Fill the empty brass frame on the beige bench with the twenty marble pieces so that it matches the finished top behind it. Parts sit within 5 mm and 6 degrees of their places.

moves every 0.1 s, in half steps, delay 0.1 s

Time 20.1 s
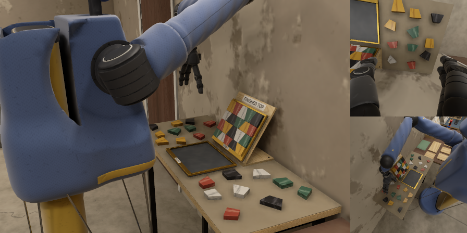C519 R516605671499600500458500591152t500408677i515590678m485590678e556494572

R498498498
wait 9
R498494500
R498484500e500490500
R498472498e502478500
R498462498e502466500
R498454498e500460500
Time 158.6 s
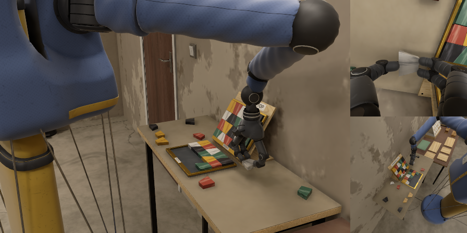C519 R559650551500600501438500579041t500468659i515531660m485531660e573517455

R400496551500416500500t500509497i500493498m500493498e522510572
R401498558500416500500
R398498559500416502500t500510496i500492497m500492497
R400498559500418502500
R403498558500420500500e516520603
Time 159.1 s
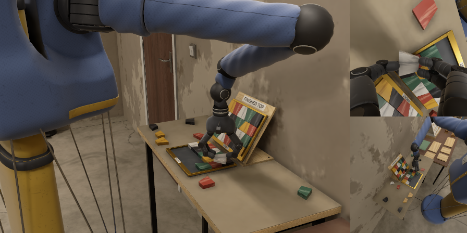C519 R533650566500600500401500512041t500468659i515531660m485531660e580521479

R416498550500430500500t500511495i500490496m500491496e511514598
R431500539500444502500e505514576
R454504523500462502500t500512494m500490496e501512547
R473506513500478500500
R486508507502490500500t500513494i500489496m500489496
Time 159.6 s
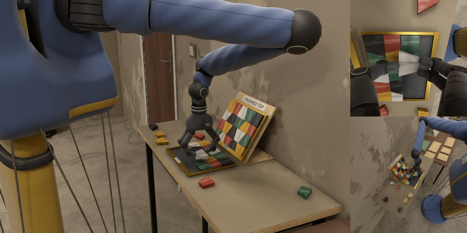C519 R518651575500600500406500467041t500468659i515531660m485531660e582525499

R493508503
R496508501
R496506501500500500500
hold
hold
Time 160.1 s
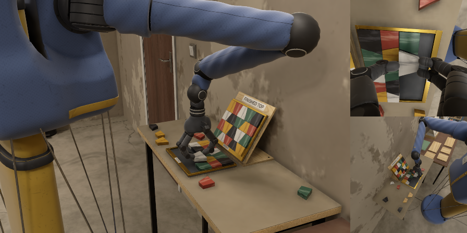C519 R517654576499600500406500465041t500468659i515531660m485531660e582527499

R498496500
hold
R498498500
R498506502
R497512504
R500512502
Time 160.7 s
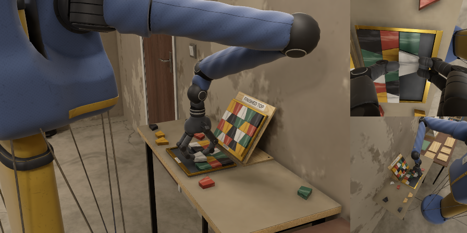C519 R517655576499600501406500465041t500468659i515531660m485531660e581528499

R500508500
R500506498
R500506498
R500506498
R498504500
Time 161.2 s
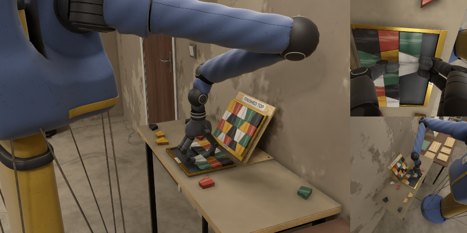C519 R518658576499600501406500465041t500468659i515531660m485531660e581529499

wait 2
Rt500507497i500494498m500494498
R498496500t500499500i500499500m500499500
R498490500t500498500i500502500m500502500
R497480504498498500500t500499500i500501500m500501500
R497470514498492500500t500498500i500502500m500502500
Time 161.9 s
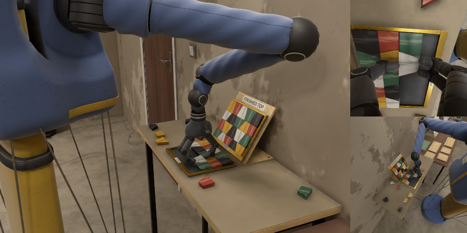C519 R518657576499600501406500465042t500467659i515532660m485532661e581528499

R496466528500482500500t500497500i500502500m500502500
R496470552500468500500e505478546
R493476574500454500500e501480576
R494484599500440500500e497484597
R493490615500430500500
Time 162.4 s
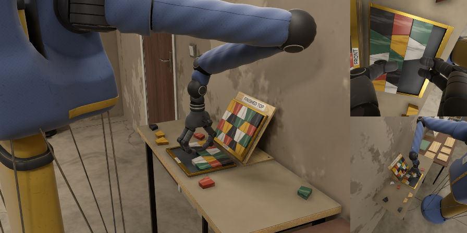C519 R518650589499600500420500440047t500464659i515534661m485534661e582523516

R494496621500424500500
R494496619500424498500
R494496619500426498500e478486610
R492496619502426500500e475482603
R492498621502424500500
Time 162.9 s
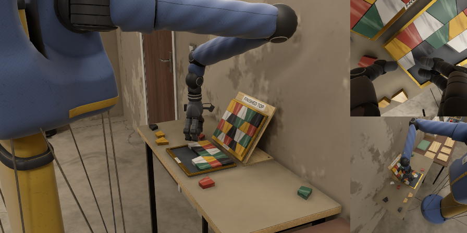C519 R517650621500600499477499403047t500464659i515534661m485534661e577520547

R494498621502424500500
R492498621502426500500
R492496619502426498500
R495496617502424498500e451474600
R494496619502424498500
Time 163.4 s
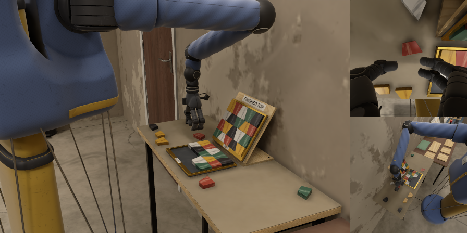C519 R516650653499600499545500411047t500464659i515534661m485534661e566515575

R494498619502424500500
R492498619502426500500
R494496619502426498500
R493498615502426498500
R494498599502436498500
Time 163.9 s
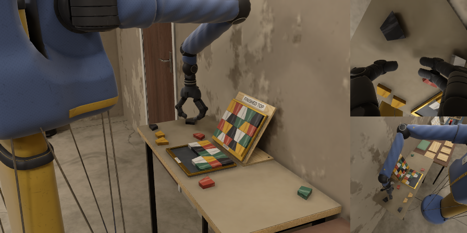C519 R515651685499600499592500461047t500464659i515534661m485534661e548509600

R496500579502450498500
R498506553502466498500
R498510530502480498500
R497512514502490500500
R499512504
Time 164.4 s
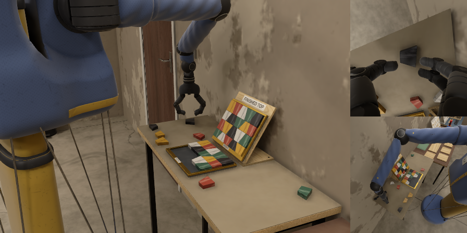C519 R514652701500600500600500496047t500464659i515534661m485534661e537509611

R500510500
R498506500500500498500
R496504499
R496500499
hold
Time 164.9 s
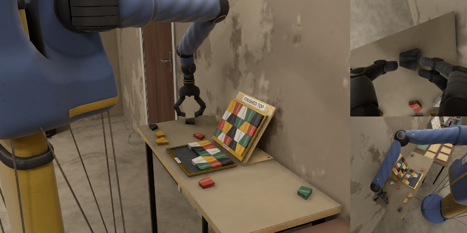C519 R514655701500600500600500497047t500464659i515534661m485534661e537511611

hold
R496512499
R494524499
R494530499
R496524501t500504499i500497499m500497499
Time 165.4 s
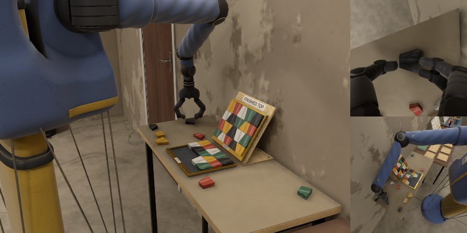C519 R514659701500600500600500497047t500464659i515534661m485534661e536514612

R498516500i500496499m500496499
R498508500i500495500m500495500
Rt500506500i500500501m500500501
Rt500503500i500499500m500499500
Rt500504499i500498499m500498499
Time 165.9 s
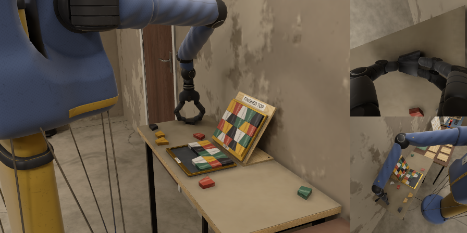C519 R514661701500600500600500497042t500468659i515532660m485532660e535515612

hold
Rm500497499
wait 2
R498498498
R498492498
R498480500
R498468498500502500500
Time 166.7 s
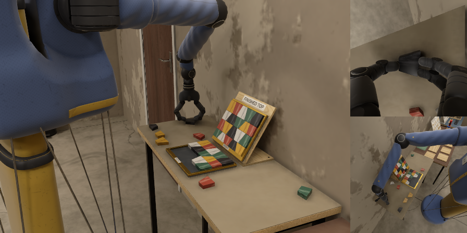C519 R514660701500600500600500497041t500468659i515531660m485532660e536514612

R498460487500510500500
R497458473500520500500t500505498i500496499m500496499
R496464448500536500500
R497472424500552500500t500506498i500495499m500495499
R497482402500568502500
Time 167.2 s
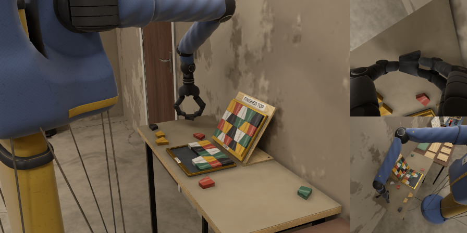C519 R514651691500600500596500471041t500468659i515531660m485531660e546510602

R498490387500578502500t500507497i500494498m500494498
R498494379498582502500t500508497
R496498379498584502500
R496498379498584500500t500509496i500493497m500493497e555528409
R496500379498584500500e552528404
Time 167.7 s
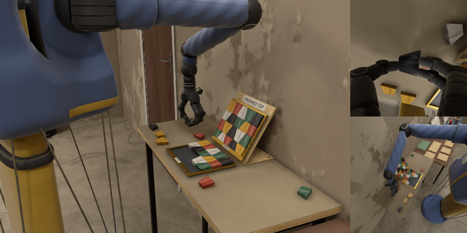C519 R513650660500600501550501413041t500468659i515531660m485531660e564516576

R495500381498584500500e548528402
R495500381498584502500t500510496i500491497m500491497e543532400
R496498379498584502500e539524400
R498498379498584500500t500511495
R498498379498584500500
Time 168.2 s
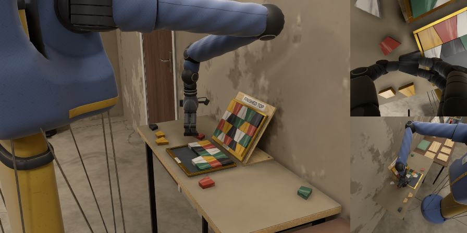C519 R513650627500600501474501403041t500468659i515531660m485531660e576523549

R495498381498584502500t500513494i500490496m500490496
R495498381498584502500
R495498383498582500500e517514395
R496500397498570500500e513506407
R496502420498556500500e507508424
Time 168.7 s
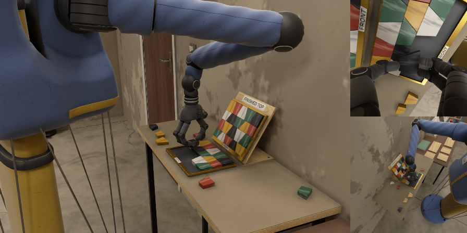C519 R513650596500600501415500447041t500468659i515531660m485531660e581527521

R496506448498538502500e503510444
R496508469498522502500e501508464
R499508485498510500500
R499508496
R498506500500502500500
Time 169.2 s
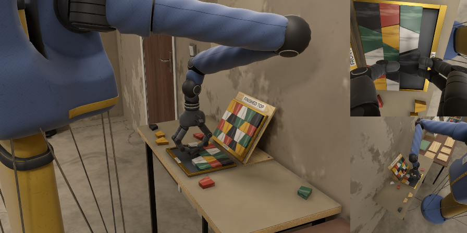C519 R513652588500600500406500465041t500468659i515531660m485531660e581529514

R496504499
R496502499
hold
hold
hold
R498506502500496500500
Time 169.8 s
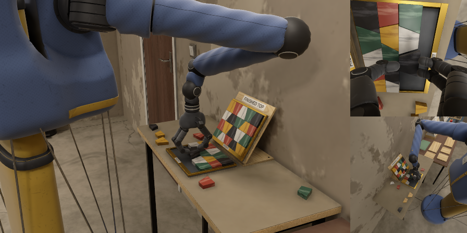C519 R513654588499600500406499466041t500468659i515531660m485531660e581530513

R500516502500494500500
R500516502
R500510502
R500506500
R500504500
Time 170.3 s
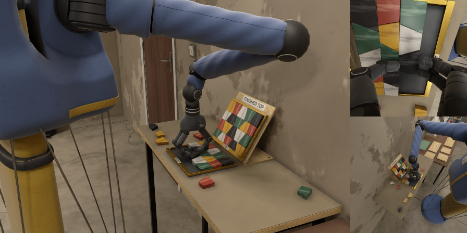C519 R513657588499600500407499463041t500468659i515531660m485531660e580533513

R498504500
R498504500
hold
hold
Rt500507497i500494498m500494498
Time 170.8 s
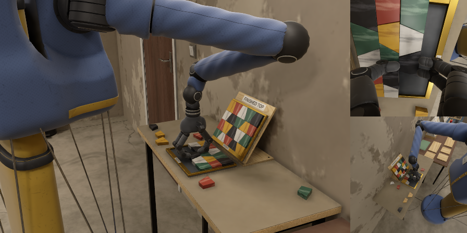C519 R513658588499600500407500463041t500468659i515531660m485531660e580533513

R498496500t500500501i500499500m500499500
R498490500t500498500i500501500m500501500
R498482502t500499500
R490470510t500498500i500502500m500503500
R480464520t500497500i500502500
R465468542500498498500e499474567
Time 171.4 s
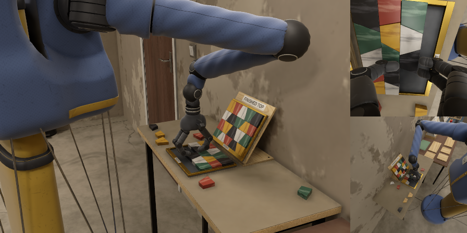C519 R512654589499600501407499463044t500467659i515533660m485533660e581531516

R453476560e496458603
R439484578498498500500e485472624
R432490586498498500500e475496622
R427496589500496500500e466508620
R427496589
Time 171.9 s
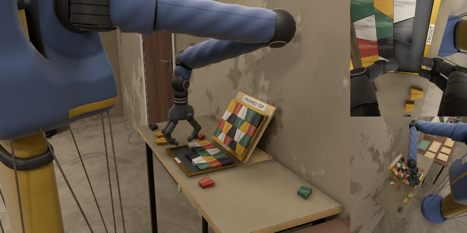C519 R498650608500600500408500461047t500464659i515534660m485534660e575526548

R427498591500498500500
R427498589500498500500e452512605
R438500577500496500500e456480599
R451502562e461470582
R465506540e474486550
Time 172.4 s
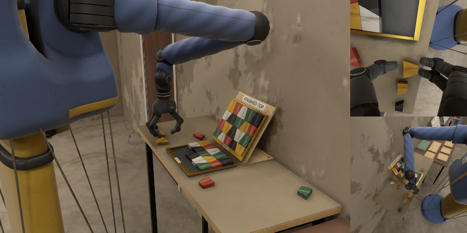C519 R481650630500600500409500459047t500464659i515534660m485534660e563524577

R479510524
R490512510
R495512503
R498510502
R498508502
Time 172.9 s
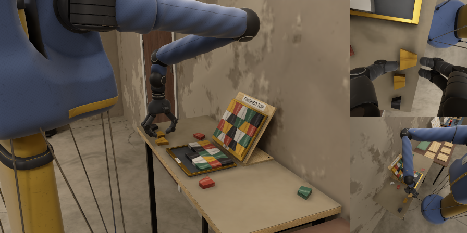C519 R477654635500600500409499459047t500464659i515534660m485534660e560527581

hold
hold
hold
R498512500
R498526502
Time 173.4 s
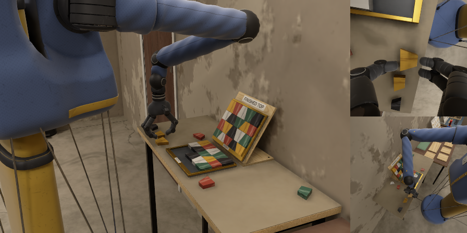C519 R477655635500600500409500459047t500464659i515534660m485534660e560528581

R496530499
R496524499t500503500i500495500m500496500
R498516502t500504500
R498508502i500495500m500495500
R498504500t500506500i500500499m500499500
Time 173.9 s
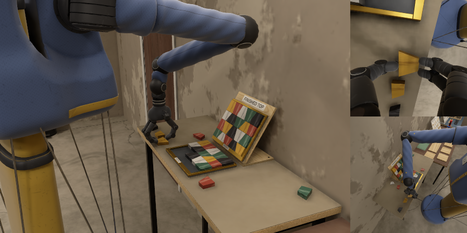C519 R477661635499600500409499459042t500467659i515531660m485532660e559532580

Rt500504498i500497499m500497499
hold
hold
hold
R498498500
R498492500
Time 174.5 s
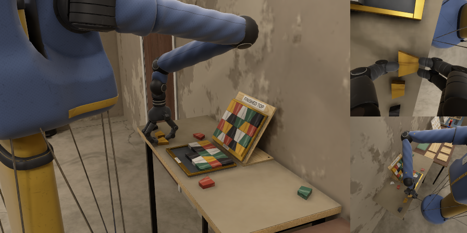C519 R477661635499600500409499459042t500467659i515531660m485531660e559532580

R496480499
R498470498
R504460493t500505498i500496499m500497499
R514456482e521468478
R530462463500502500500e533466456
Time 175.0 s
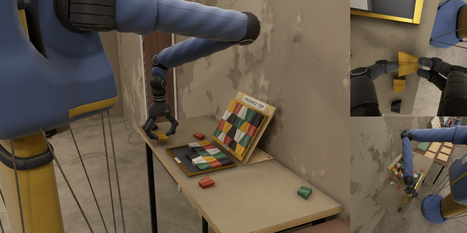C519 R479654633500600500409500459041t500467659i515531660m485531660e562527578

R548474444500504500500t500506498i500494498m500496498e544470431
R561482429500504500500
R570490418500504500500t500508497m500495498
R574494415498506500500
R572496417498506500500t500509497i500493498m500494498e544486384
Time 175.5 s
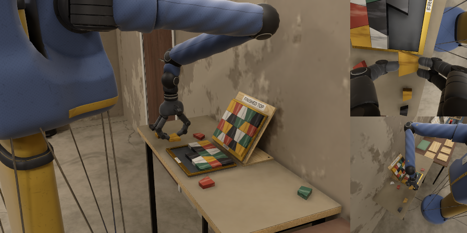C519 R496650614500600501407500462041t500467659i515531660m485531660e574521554

R561500429e535488395
R548502442500502500500t500510496i500492497m500493498e526488411
R532504462e514496440
R517506477498502500500t500511495i500490496m500492497
R506510491498502500500
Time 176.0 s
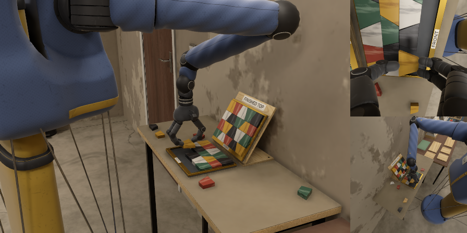C519 R507651601499600501407499465041t500468659i515531660m485531660e580519535

R502510498
R500508500t500512495i500489496m500490497
R498504500
Rt500513494i500488496m500490496
hold
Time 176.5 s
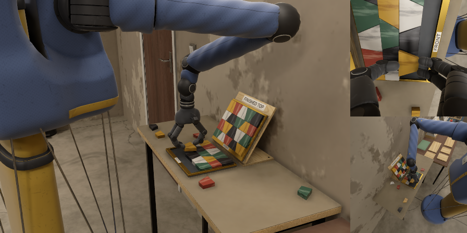C519 R508654600499600500406499465041t500468660i515531660m485531660e580521534

hold
R498506502
R498516502
R498516500
R498508500
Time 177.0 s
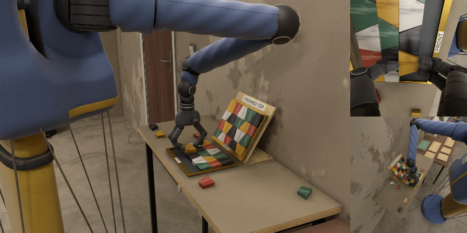C519 R508656600499600500406499465041t500468660i515531661m485531660e580523534

R500506498
R500506498
R500506498
R500504500
hold
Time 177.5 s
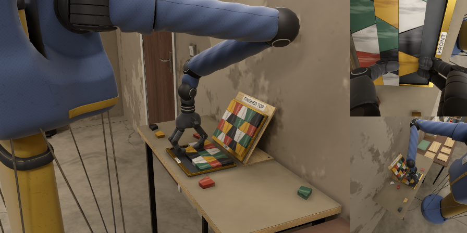C519 R509658600499600500406500465041t500468659i515531661m485531660e579524534

hold
Rt500507497i500494498m500494498
R498498502t500500501i500499500m500499500
R498490502t500498500i500502500m500502500
R498480500500502500500t500499500i500501500m500501500
R499470494500510500500t500497500i500503500m500503500
R499466484500520500500t500497500i500503500m500503500
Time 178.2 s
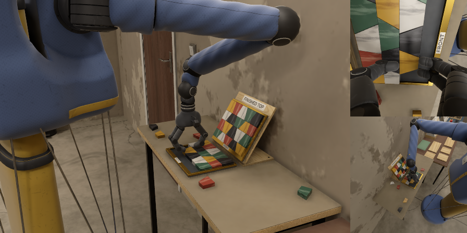C519 R509655600500600500405500468043t500466660i515532661m485532661e580522533

R502470470500540500500t500498499e510482459
R507478456500558500500i500501499e509490447
R509484445500576500500e510498429
R509490436500588500500e508506418
R510494433500592500500e505508413
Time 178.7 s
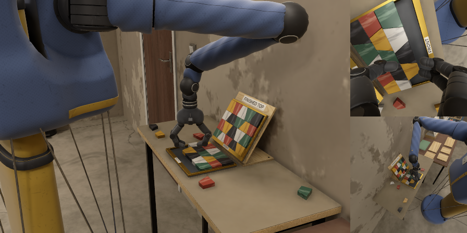C519 R511650587500600501403499525047t500464659i515534660m485535661e582520518

R510498431498594500500e506508411
R512500431498594500500e501506413
R512498431500594500500e496504407
R511498433500594500500e495502403
R510498433500594500500e491504404
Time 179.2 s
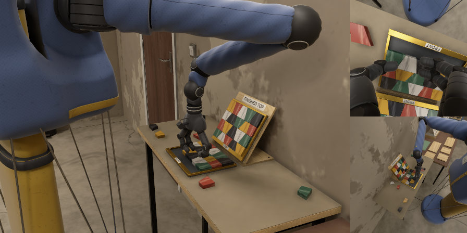C519 R515650569500600501457499590047t500464659i515534660m485535661e582522495

R510498433500594500500e488498406
R510498431500594500500
R511496433500594500500
R511498433500594500500
R511498433500594500500e473492401
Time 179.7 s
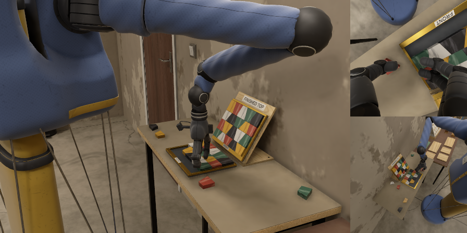C519 R519650551500600501542499591047t500464659i515534660m485535661e578522470

R511498435500590500500e470488404
R509500445500578500500e473488413
R507502455500564500500
R504506470500542500500
R502510482498524500500
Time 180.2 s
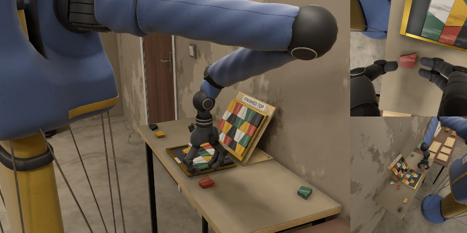C519 R522651537500600501589499546047t500464659i515534660m485535661e572520452

R500512492498512500500
R498510498
R498508500
R496506499500500500500
R496504499
